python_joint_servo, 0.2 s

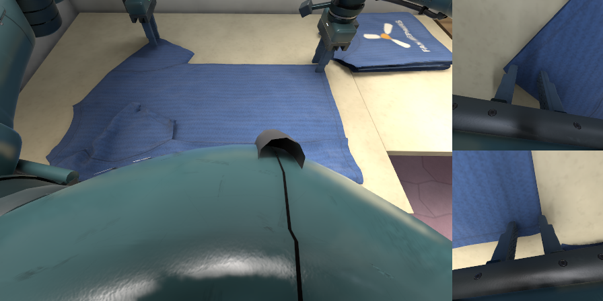R joints 98 15 -112 49 -72 81 -70, 615 -153 803, 0 -1 -100, 98 20 -1, 32. L joints 94 29 -109 33 -73 84 -77, 631 365 804, 0 -1 -100, -98 -19 0, 31. Torso joints 247. Base. Head 12 62. Camera 92 13 1155, 46 10 -88, 21 -98 0
right.servo_j([1.709, 0.255, -1.955, 0.861, -1.248, 1.410, -1.217])
right.gripper.move(0.032)
left.servo_j([1.648, 0.501, -1.903, 0.571, -1.274, 1.467, -1.336])
left.gripper.move(0.031)
torso.move(0.247)
base.move(0.000, 0.000, 0.000)
head.move(0.208, 1.082)

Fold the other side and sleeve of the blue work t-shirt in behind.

right.servo_j([1.707, 0.264, -1.957, 0.879, -1.252, 1.402, -1.208])
left.servo_j([1.643, 0.501, -1.903, 0.571, -1.275, 1.463, -1.337])
head.move(0.208, 1.080)
